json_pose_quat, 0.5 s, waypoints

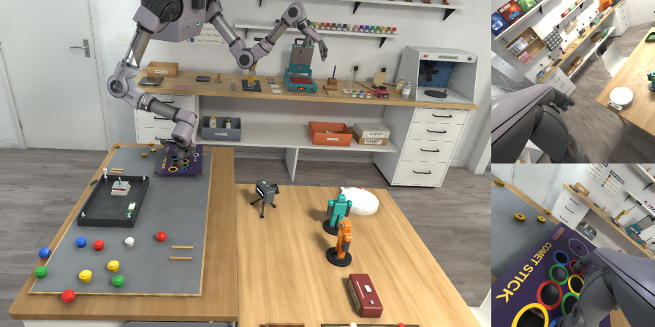R 140 -245 925, 0 -1 -100, -30 95 -1, 50, tips 12 2 125, 24 89 126, 5 44 67, -12 41 59, -27 38 54. L 589 256 1362, 0 0 -100, -100 0 0, 96, tips 15 12 123, 26 -105 124, 5 -106 125, -16 -106 122, -40 -102 103. Base. Camera 766 -1528 1723, -22 85 -48, 96 29 7
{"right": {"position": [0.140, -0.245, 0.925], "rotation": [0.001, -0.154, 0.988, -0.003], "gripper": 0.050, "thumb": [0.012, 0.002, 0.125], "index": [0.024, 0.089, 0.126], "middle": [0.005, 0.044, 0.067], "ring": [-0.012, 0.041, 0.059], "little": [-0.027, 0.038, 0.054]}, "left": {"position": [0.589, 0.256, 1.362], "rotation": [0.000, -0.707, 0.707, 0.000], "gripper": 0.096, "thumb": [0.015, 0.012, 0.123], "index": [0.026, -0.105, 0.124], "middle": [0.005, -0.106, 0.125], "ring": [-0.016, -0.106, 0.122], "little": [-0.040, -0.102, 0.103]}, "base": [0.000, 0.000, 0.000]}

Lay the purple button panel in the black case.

{"right": {"position": [0.186, -0.318, 0.994], "rotation": [0.001, -0.269, 0.963, 0.001], "gripper": 0.035, "thumb": [0.018, 0.039, 0.121], "index": [0.021, 0.055, 0.121], "middle": [0.005, 0.044, 0.063], "ring": [-0.012, 0.042, 0.056], "little": [-0.027, 0.039, 0.052]}}
